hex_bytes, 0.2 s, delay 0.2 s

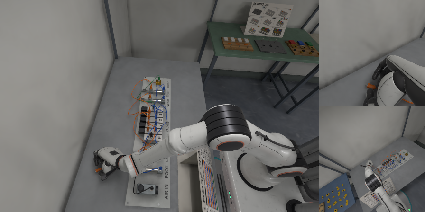R -265 886 231, -46 84 -29, -53 0 85, 17, tips 24 40 154, 24 95 157, 9 62 105, -14 57 93, -30 55 84. Base. Camera 903, 5 80 59, 100 -6 0

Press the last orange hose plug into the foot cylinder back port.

7D380884E800800800EA77FF81C80080D7D8802800800800800800800800800800800800800
